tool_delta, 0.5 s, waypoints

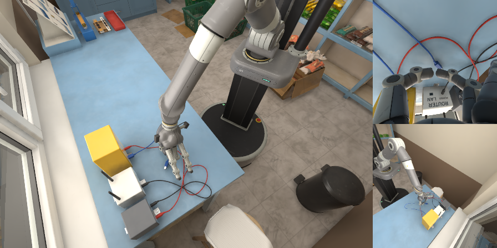R -88 759 330, -12 95 -29, 61 -16 -77, 4, tips 0 -15 158, 30 125 156, 0 12 160, -30 125 157. Camera 1561, 0 84 55, 100 0 0

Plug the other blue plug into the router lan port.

R486507519483491448501t500500500i500500500m500500500r500500500
